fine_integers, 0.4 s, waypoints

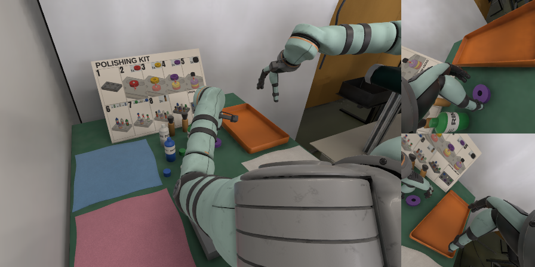R 577 -62 210, 0 0 -100, 100 0 0, 81, tips 13 -10 103, 18 89 104, 3 90 105. L 622 89 53, 0 0 -100, -87 50 0, 60, tips 12 -3 105, 18 -75 105, 3 -75 106. Base. Camera -11 349 532, 78 -25 -58, -30 -95 0
57651,-6207,21002,-22199,-22207,29,8060,1259,-1032,10331,1784,8896,10429,337,8961,10529,62226,8870,5303,15706,-27185,-53,6015,1214,-258,10488,1790,-7537,10534,343,-7527,10571,0,0,0

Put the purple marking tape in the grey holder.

57658,-6205,20994,-22204,-22212,18,8060,1258,-1031,10331,1784,8896,10429,337,8961,10529,62233,9009,1219,15715,-27192,68,5989,1216,-254,10488,1788,-7554,10533,343,-7544,10573,0,0,0
